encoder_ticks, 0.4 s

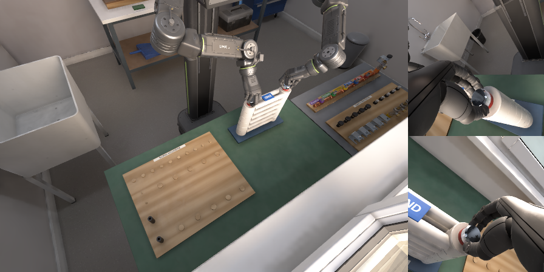R joints 73 37 -104 112 29 -75 98, 496 -107 1032, 0 0 -100, 99 -13 0, 23, tips 12 21 104, 20 57 105, 5 57 105, -9 36 47, -18 35 43. L joints 77 24 -103 62 127 -75 -107, 505 93 1031, 0 -1 -100, 71 71 -1, 23, tips 13 -22 104, 21 -57 105, 5 -57 105, -9 -36 47, -18 -35 43. Torso joints 927. Base. Camera 885 -583 1642, -46 29 -84, 51 86 2
2878,2469,867,3318,2380,1195,3163,23,12,21,104,20,57,105,5,57,105,-9,36,47,-18,35,43,2929,2319,871,2758,3489,1191,828,23,13,-22,104,21,-57,105,5,-57,105,-9,-36,47,-18,-35,43,927,0,0,2048

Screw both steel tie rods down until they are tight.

2879,2473,867,3318,2381,1203,3151,25,12,19,104,20,58,105,5,58,105,-9,36,47,-18,35,43,2932,2325,870,2770,3486,1204,842,25,13,-21,104,21,-59,105,5,-58,105,-9,-36,47,-18,-35,42,928,0,0,2048
